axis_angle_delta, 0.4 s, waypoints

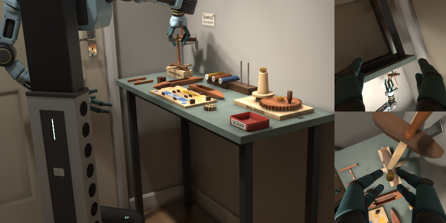R 601 -253 983, 20 11 -97, 47 -89 0, 28, tips 19 -22 131, 19 22 131, -19 22 131, -19 -22 131. L 316 51 744, 87 -44 -21, 49 79 36, 112, tips 19 66 131, 19 -66 131, -19 -66 131, -19 66 131. Base. Camera -1563 -985 1307, 90 34 -29, 34 -94 -5

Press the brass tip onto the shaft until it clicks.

right position: 0.7 0.4 -3.9; rotation: -0.48 0.87 0.12 12.8; thumb: 0.0 0.0 0.0; index: 0.0 0.0 0.0; middle: 0.0 0.0 0.0; ring: 0.0 0.0 0.0
left position: 0.0 0.0 0.0
base: 0.0 0.0 0.0
